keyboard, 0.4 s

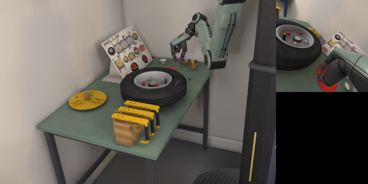R 189 747 1788, -1 100 -1, -99 -1 14, 1, tips 19 41 148, 22 69 150, 8 54 76, -13 51 68. Base. Camera 1647, -4 47 88, 100 8 0

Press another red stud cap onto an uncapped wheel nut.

> d57 f46 w56 e6 x1
